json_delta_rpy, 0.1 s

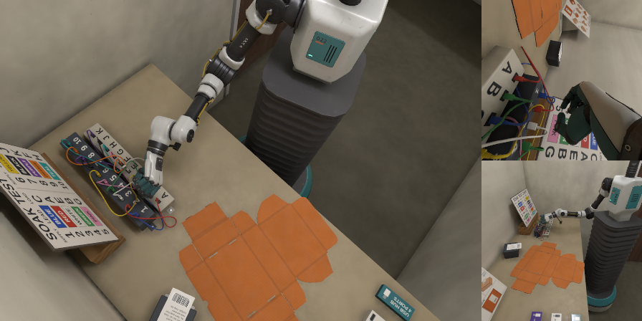R 587 -374 962, 75 -47 -47, 58 80 12, 1, tips 17 36 106, 18 59 108, 6 43 75, -10 40 66, -22 39 59. Base. Camera 821 -30 2041, -41 -7 -91, -39 91 11

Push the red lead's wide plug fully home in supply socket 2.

{"arm": {"position": {"x": 6.8, "y": -2.3, "z": -6.4}, "grip": 0.00}}
